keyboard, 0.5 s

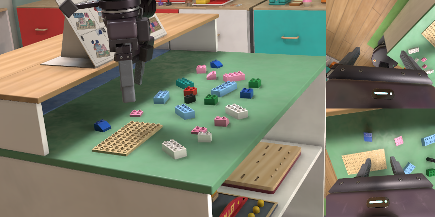R -113 396 1345, -19 97 15, 51 -3 86, 52. L -83 271 915, 0 100 0, -8 -1 100, 110. Base. Camera 519, -3 33 94, 100 8 0

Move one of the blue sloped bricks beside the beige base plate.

R> a71 f65 s3 i2 e6 j5 L> f1 s1
